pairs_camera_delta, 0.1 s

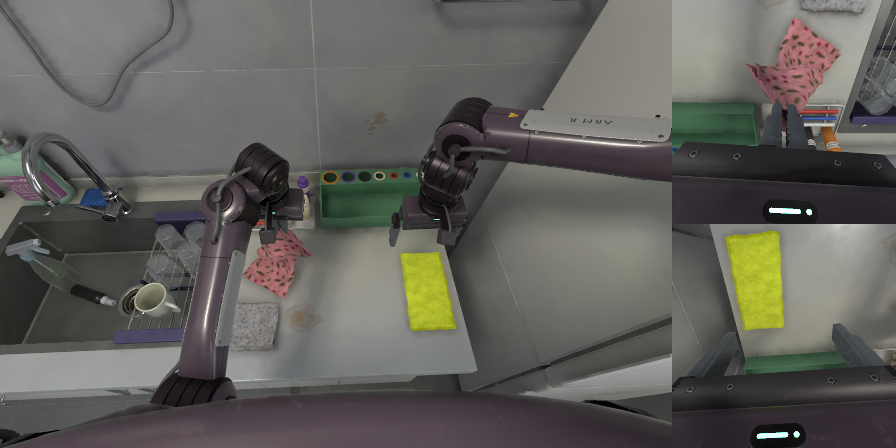R 181 32 682, 0 56 83, -100 4 -3, 110. L -119 2 695, -2 42 91, -100 -4 0, 4. Base. Camera 811, 0 -56 -83

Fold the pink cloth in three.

R: position x=+0 y=+0 z=+0 | L: position x=+12 y=-14 z=-20 rotation rx=+2.4 ry=+0.0 rz=+0.0 grip=+2 | base forward=+0 left=+0 turn_left=+0.0
